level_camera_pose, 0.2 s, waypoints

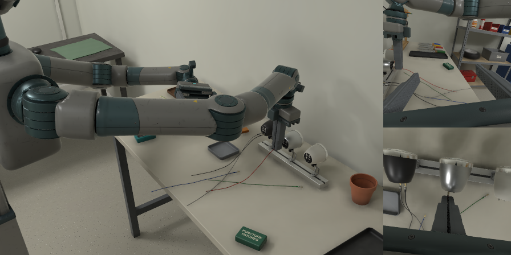R 236 805 1220, -5 100 6, 52 8 -85, 2. L 0 711 1327, 29 15 -94, -90 -30 -33, 128. Camera 912, -4 50 86, 100 7 0
R559701555495600506552508415002 L500678582529515406410470467128

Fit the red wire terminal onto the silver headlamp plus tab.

R562701557497600508552508415000
